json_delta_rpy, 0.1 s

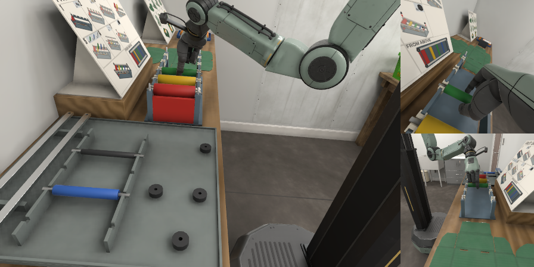R 534 -340 961, 20 0 -98, -3 -100 0, 19, tips 19 30 148, 20 81 150, 9 54 77, -14 51 69. Base. Camera 485 516 1268, -4 -83 -55, -100 0 8

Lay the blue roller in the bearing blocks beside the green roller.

{"arm": {"position": {"x": 0.0, "y": 0.0, "z": 7.4}, "ring": {"ring_x": 0.0, "ring_y": -0.1, "ring_z": 1.5}}}
